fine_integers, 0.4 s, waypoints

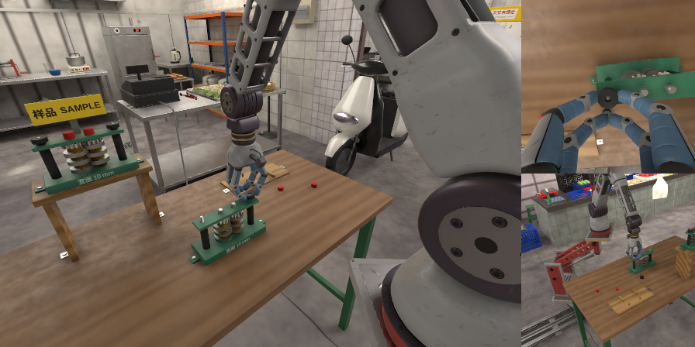R 575 -377 125, 0 -1 -100, 80 60 -1, 24, tips 18 -20 146, 18 20 146, -18 7 142, -18 -7 142. Base. Camera 501 223 516, 5 -87 -49, -100 -5 -2
57550,-37700,12548,13944,28090,-149,2361,1826,-1969,14614,1842,1992,14603,-1842,670,14171,-1842,-658,14196,0,0,0

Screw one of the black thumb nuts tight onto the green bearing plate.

56025,-37864,12443,25296,18642,-153,794,1851,-847,14212,1842,337,14018,-1842,353,14038,-1842,-336,14062,-21,-19,3
